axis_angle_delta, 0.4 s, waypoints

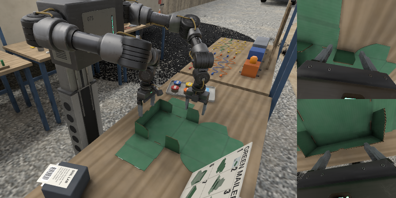R 369 18 891, 0 0 -100, -3 -100 0, 105. L 579 182 862, 1 0 -100, 100 -3 1, 84. Base. Camera 784 -698 1483, -41 73 -54, 86 50 2

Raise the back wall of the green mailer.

right position: 0.1 0.0 -1.1; rotation: 0.36 0.92 0.17 0.3
left position: -1.5 -2.4 0.7; rotation: 0.19 0.97 -0.15 0.1
base: 0.0 0.0 0.0
